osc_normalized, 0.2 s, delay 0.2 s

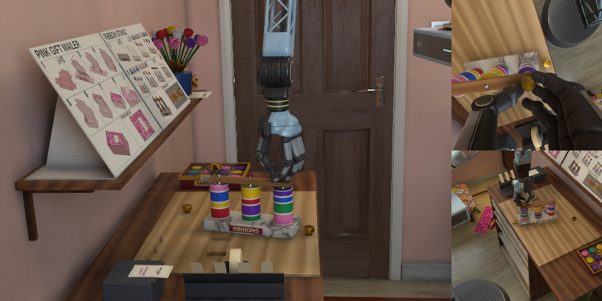R 599 72 187, 0 0 -100, -81 59 0, 14, tips 0 -17 175, 30 18 178, 0 20 178, -30 1 174. Camera 799 1703 680, -3 -97 -25, -100 5 -4

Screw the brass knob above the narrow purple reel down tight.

[0.006, -0.029, -0.001, 0.003, 0.005, -0.603, 1.00, 0.000, 0.000, 0.000, 0.000, 0.000, 0.000, 0.000, 0.000, 0.000, 0.000, 0.000, 0.000]
